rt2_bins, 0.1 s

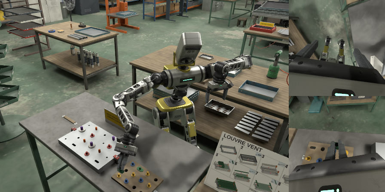R 545 -606 105, 57 -48 -67, -65 -76 0, 10. L 402 34 312, 0 0 -100, 0 -100 0, 110. Base. Camera 1430 -791 1051, -82 29 -50, 34 94 0

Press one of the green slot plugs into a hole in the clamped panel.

0 113 118 129 128 128 128 255 128 128 128 128 128 128 0 128 128 128
